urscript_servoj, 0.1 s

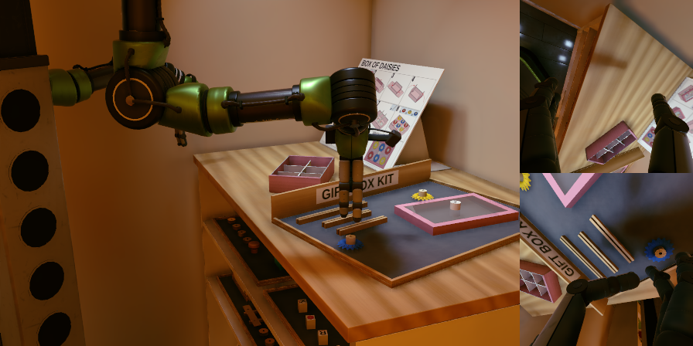R joints 66 -11 107 58 -94 94, 329 -444 90, 27 13 -95, -86 -42 -30, 35, tips 0 27 115, 12 94 135, -12 65 147. L joints -5 -4 101 23 -39 157, 573 130 109, 33 -17 -93, 88 -29 37, 126, tips 0 75 146, 12 -74 147, -12 -74 147. Torso joints 720. Base. Camera -575 -872 413, 78 55 -28, 57 -82 -3
servoj([1.1478, -0.1960, 1.8627, 1.0060, -1.6464, 1.6361]) # right
rq_move(184) # right
set_thumb([0.000, 0.027, 0.115]) # right
set_index([0.012, 0.094, 0.135]) # right
set_middle([-0.012, 0.065, 0.147]) # right
servoj([-0.0877, -0.0664, 1.7627, 0.4041, -0.6771, 2.7460]) # left
rq_move(0) # left
set_thumb([0.000, 0.075, 0.146]) # left
set_index([0.012, -0.074, 0.147]) # left
set_middle([-0.012, -0.074, 0.147]) # left
set_torso([0.720])
set_base([0.000, 0.000, 0.0000])

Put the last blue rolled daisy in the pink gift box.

servoj([1.1479, -0.1922, 1.8456, 0.9948, -1.6437, 1.6195]) # right
set_index([0.012, 0.095, 0.135]) # right
set_middle([-0.012, 0.064, 0.147]) # right
servoj([-0.0872, -0.0668, 1.7627, 0.4061, -0.6764, 2.7450]) # left
set_thumb([0.000, 0.075, 0.145]) # left
set_middle([-0.012, -0.073, 0.147]) # left
set_base([0.000, 0.000, 0.0004])
